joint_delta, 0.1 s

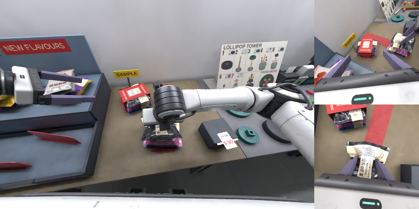R joints 77 18 -84 121 -121 99 91, 390 -9 867, 34 5 -94, 13 -99 0, 70. L joints 0 64 22 122 -85 70 -25, 464 296 1006, 58 -56 -59, -73 -68 -7, 128. Torso joints 315. Base. Camera 148 1 1280, 65 1 -76, 1 -100 0

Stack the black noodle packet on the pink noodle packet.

R516504487498512510571499 L499499500500499500499500 T501 B500500500
